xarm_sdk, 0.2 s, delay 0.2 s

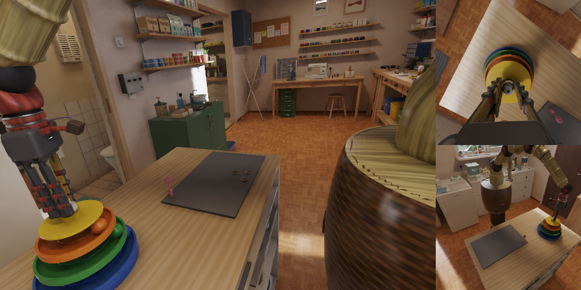R 697 300 195, 0 0 -100, 71 -71 0, 30. Base. Camera 174 428 458, 53 -76 -37, -84 -54 -10
arm.set_servo_cartesian([696.7, 299.5, 195.1, -179.9, 0.2, 45.0])
arm.set_gripper_position(192)
base.move(0.0, 0.0, 0.0)

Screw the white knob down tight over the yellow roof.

arm.set_servo_cartesian([696.1, 296.7, 193.8, -180.4, -0.1, -6.8])
arm.set_gripper_position(135)
base.move(0.2, -0.1, 0.0)
